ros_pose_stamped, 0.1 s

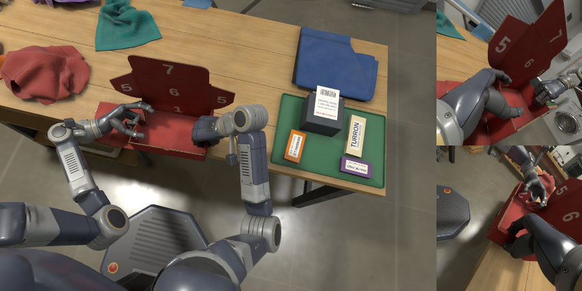R 432 -136 827, 3 -3 -100, -7 100 -3, 3, tips 17 36 124, 23 55 123, 9 54 123, -10 43 54, -22 42 51. L 439 60 855, -4 -98 -18, -100 5 -6, 69, tips 23 -7 125, 24 -90 126, 12 -92 125, -10 -40 65, -22 -40 58. Base. Camera 165 -201 1610, 33 3 -95, 23 -97 5
right_pose: {position: {x: 0.4319, y: -0.1363, z: 0.8275}, orientation: {x: -0.036, y: 0.999, z: -0.017, w: 0.012}}
right_gripper: {position: 0.0032}
right_thumb: {thumb_x: 0.0166, thumb_y: 0.0362, thumb_z: 0.1237}
right_index: {index_x: 0.0232, index_y: 0.0545, index_z: 0.1233}
right_middle: {middle_x: 0.0088, middle_y: 0.0543, middle_z: 0.1234}
right_ring: {ring_x: -0.0099, ring_y: 0.0433, ring_z: 0.0545}
right_little: {little_x: -0.0222, little_y: 0.0416, little_z: 0.0509}
left_pose: {position: {x: 0.4392, y: 0.0600, z: 0.8552}, orientation: {x: 0.514, y: -0.569, z: 0.461, w: 0.447}}
left_gripper: {position: 0.0690}
left_thumb: {thumb_x: 0.0234, thumb_y: -0.0071, thumb_z: 0.1252}
left_index: {index_x: 0.0240, index_y: -0.0899, index_z: 0.1258}
left_middle: {middle_x: 0.0117, middle_y: -0.0923, middle_z: 0.1246}
left_ring: {ring_x: -0.0100, ring_y: -0.0404, ring_z: 0.0649}
left_little: {little_x: -0.0215, little_y: -0.0395, little_z: 0.0580}
base: {forward: 0.0000, left: 0.0000, turn_left: 0.000}

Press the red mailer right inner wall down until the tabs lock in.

right_pose: {position: {x: 0.4315, y: -0.1380, z: 0.8288}, orientation: {x: -0.034, y: 0.999, z: -0.032, w: -0.002}}
right_gripper: {position: 0.0000}
right_thumb: {thumb_x: 0.0205, thumb_y: 0.0724, thumb_z: 0.1049}
right_index: {index_x: 0.0209, index_y: 0.0411, index_z: 0.1172}
right_middle: {middle_x: 0.0052, middle_y: 0.0406, middle_z: 0.1163}
right_ring: {ring_x: -0.0100, ring_y: 0.0428, ring_z: 0.0566}
right_little: {little_x: -0.0218, little_y: 0.0416, little_z: 0.0511}
left_pose: {position: {x: 0.4396, y: 0.0600, z: 0.8452}, orientation: {x: 0.518, y: -0.559, z: 0.457, w: 0.459}}
left_gripper: {position: 0.0710}
left_thumb: {thumb_x: 0.0147, thumb_y: -0.0039, thumb_z: 0.1247}
left_index: {index_x: 0.0238, index_y: -0.0900, index_z: 0.1258}
left_middle: {middle_x: 0.0063, middle_y: -0.0901, middle_z: 0.1251}
left_ring: {ring_x: -0.0100, ring_y: -0.0404, ring_z: 0.0651}
left_little: {little_x: -0.0210, little_y: -0.0396, little_z: 0.0574}
base: {forward: 0.0001, left: 0.0000, turn_left: 0.000}
